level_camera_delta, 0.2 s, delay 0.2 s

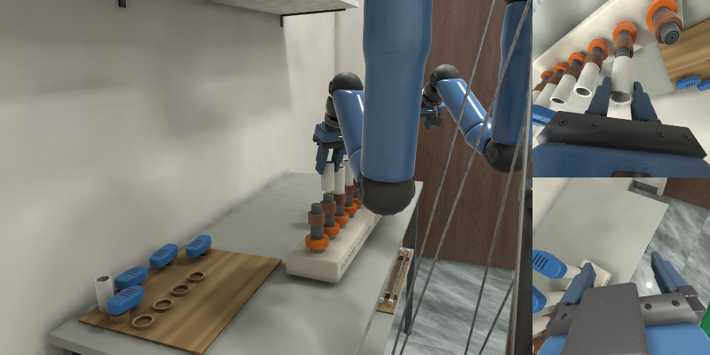R 477 229 1398, -14 71 69, 98 0 19, 94. L 149 278 1086, -15 93 34, -92 -1 -39, 34. Base. Camera 542, -1 27 96, 100 5 0

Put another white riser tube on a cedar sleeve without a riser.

R500500500 L502502502500500500492 B500500500
